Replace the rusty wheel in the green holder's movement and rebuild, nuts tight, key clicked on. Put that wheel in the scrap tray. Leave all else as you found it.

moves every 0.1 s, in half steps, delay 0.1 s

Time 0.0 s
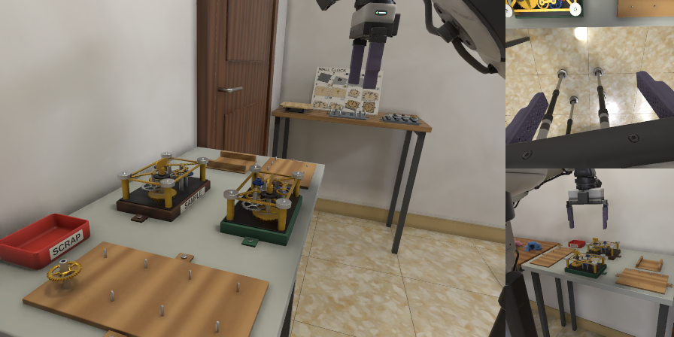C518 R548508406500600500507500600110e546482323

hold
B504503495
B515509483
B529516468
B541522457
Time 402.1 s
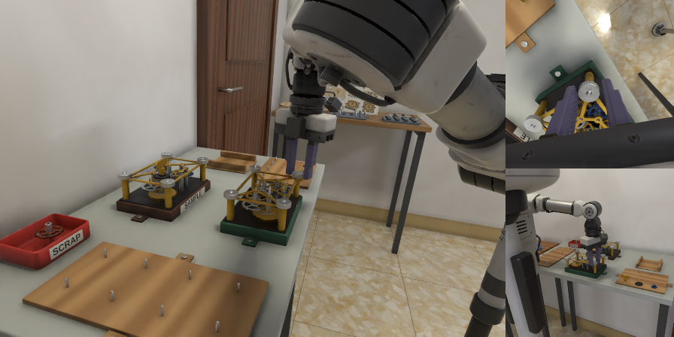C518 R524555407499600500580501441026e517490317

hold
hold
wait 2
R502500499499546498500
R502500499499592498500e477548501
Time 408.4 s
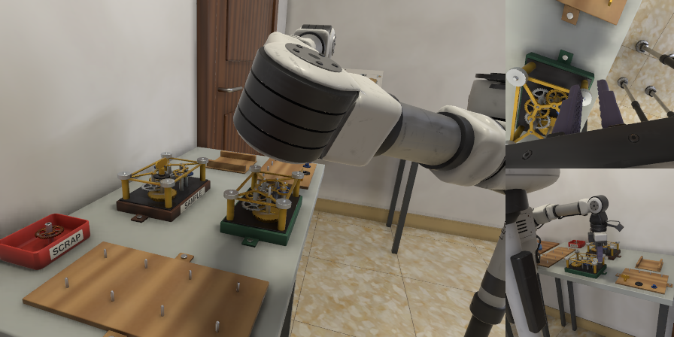C518 R526549415499600500593501537020e506506329

R519510571502398499500
R519512567502398499500
R517514564500398500500e494484569
R517514564500398500500e494492569
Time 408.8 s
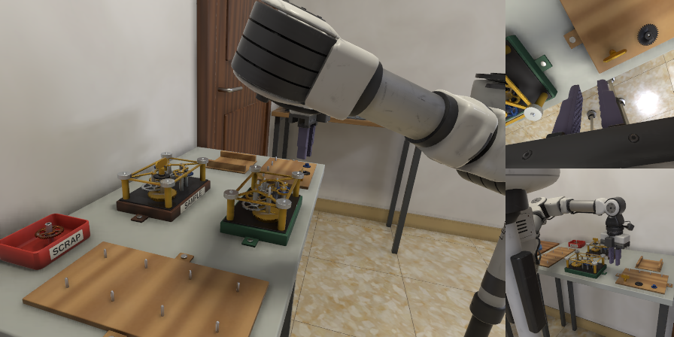C518 R530551431500600500544500590020e505496344

R517516564503398501500e491510569
R517514564503398501500e497502567
R517516564502396499500e498508569
R516520569501396502500e500512575
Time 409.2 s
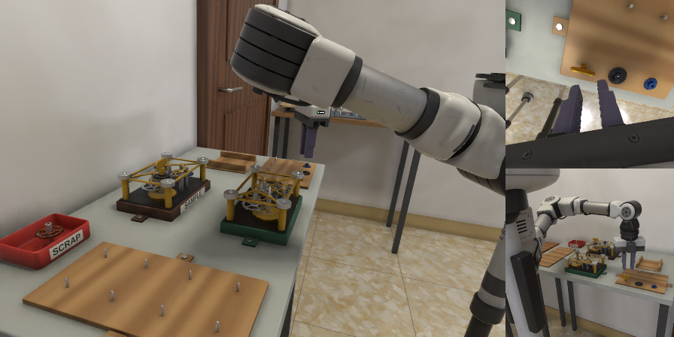C518 R534555445500600500470500595020e503496360

R519524574501398502500
R520528576502406499500
R519528574503420501500
R514528556501448502500
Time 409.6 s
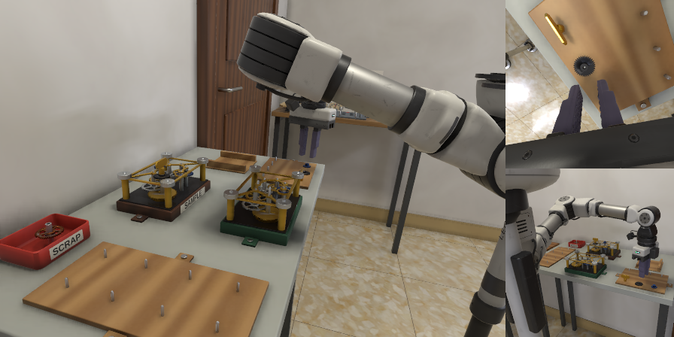C518 R538560460500600499413500550020e505496377

R509526535500478500500
R504518517
hold
hold
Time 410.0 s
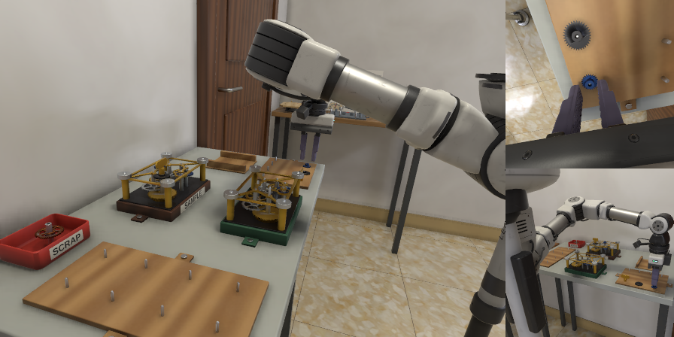C518 R540565469500600499404500528020e507497386

hold
hold
R499508498
R499516498
R499520498
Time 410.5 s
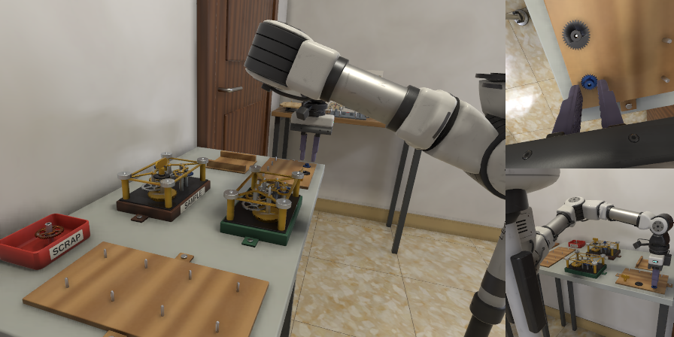C518 R540565469500600500404500528020e507497386

R499518498
hold
hold
hold
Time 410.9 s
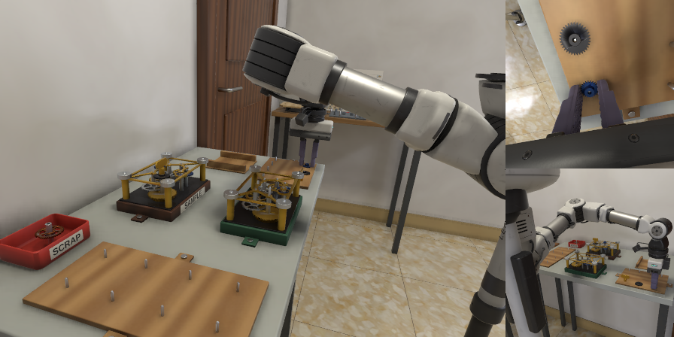C518 R540569468500600500404500528020e506499386

R500500500500500500488
hold
hold
hold
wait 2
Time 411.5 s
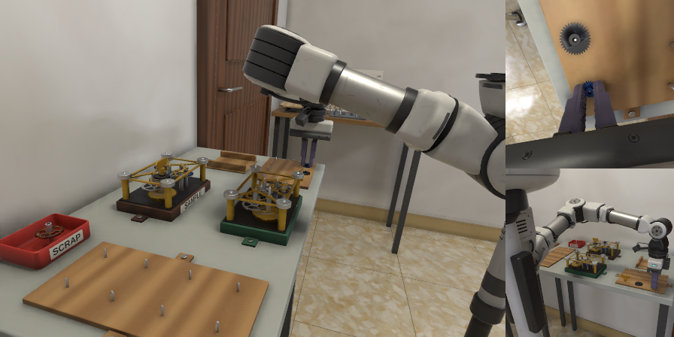C518 R540569468500600500404500528011e506499386

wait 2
R500496500
R500490500
R500484500
R499478498
R493474486
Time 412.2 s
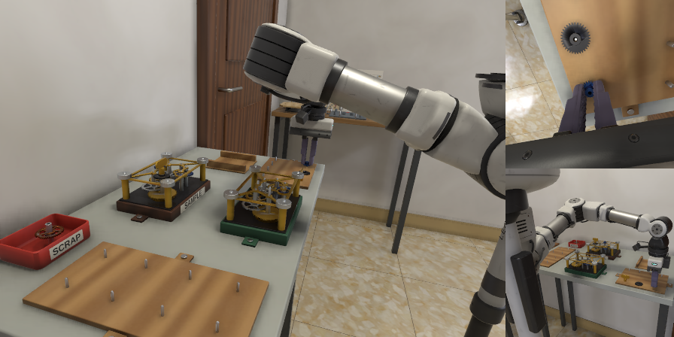C518 R540567468500600500404500528011e507498385

R484470470
R473470446e485502438
R464468425e477518416
R458470413e481512401
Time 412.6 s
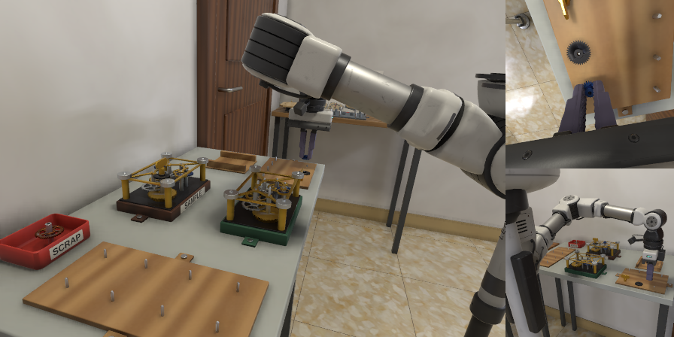C518 R537561462500600500404500528011e505496378

R455472409500500500500e491500397
R455476409
R454478408
R454478408
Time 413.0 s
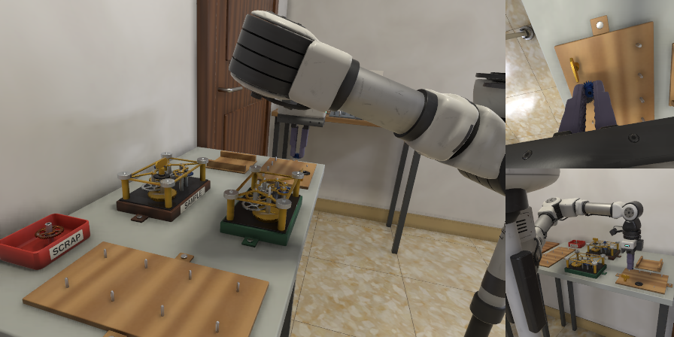C518 R527555443500600501404500528011e503498356

R454480408
R454482408
R453484406
R453486406e539502404
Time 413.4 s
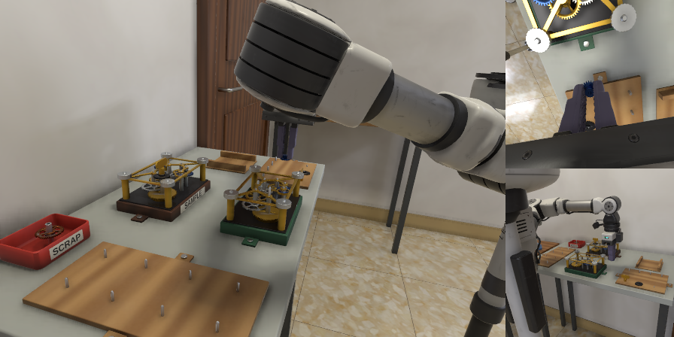C518 R517550423500600501404500528011e506498333

R454488408e543500410
R457492411
R461500420
R471508443
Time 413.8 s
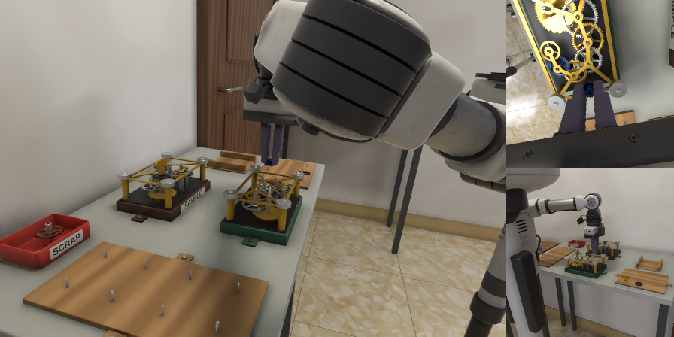C518 R507548403500600501404500528011e515500313

R484512465
R492508484
R497504495
hold
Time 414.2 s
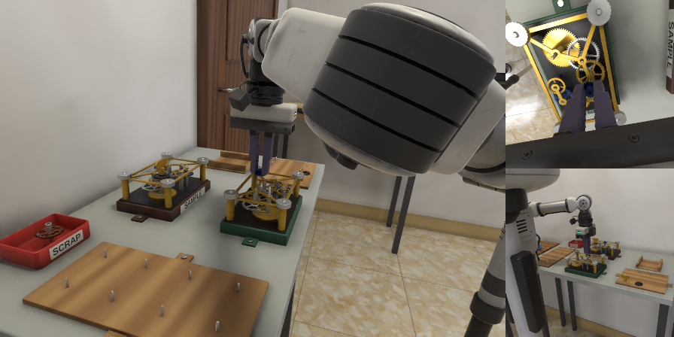C518 R503550394500600500404500528011e519503306

hold
hold
R500502500
R498506501
R498510501
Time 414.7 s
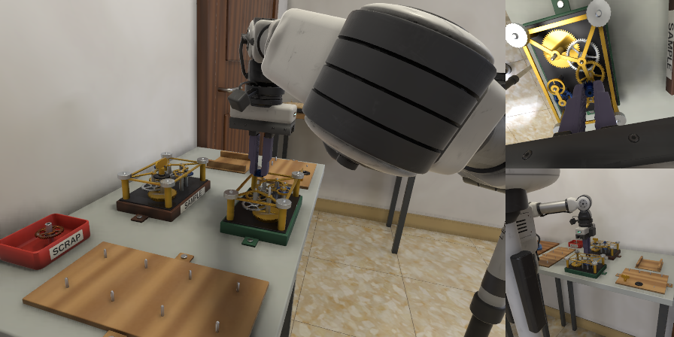C518 R503550394500600500404500528011e519503306

R498510501
R500510500
R500510500
R500512500
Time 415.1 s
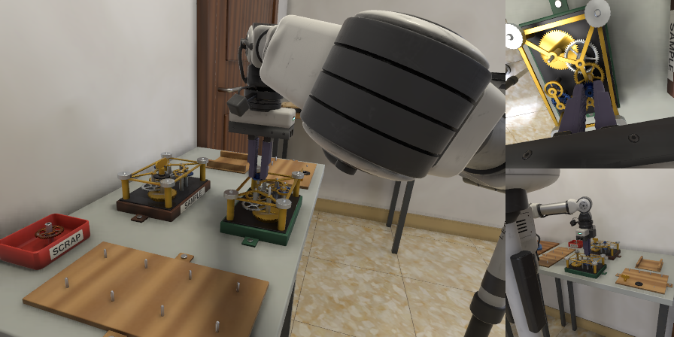C518 R503552394500600500404500528011e519504306

R500510500
R500510500
hold
hold
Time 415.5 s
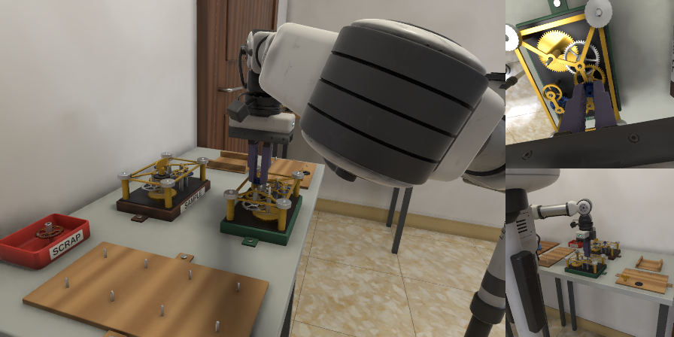C518 R503554394500600500404500528011e519505306

R500500500
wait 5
R500500500500500500509
hold
hold
hold
hold
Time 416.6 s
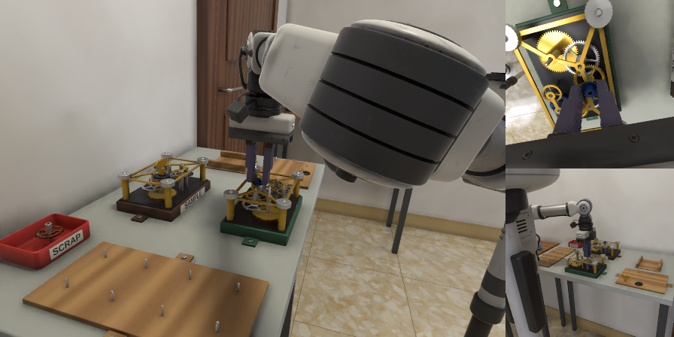C518 R503554394500600500404500528020e519505306

hold
R500492500
R500478500
R504470509
R515472529
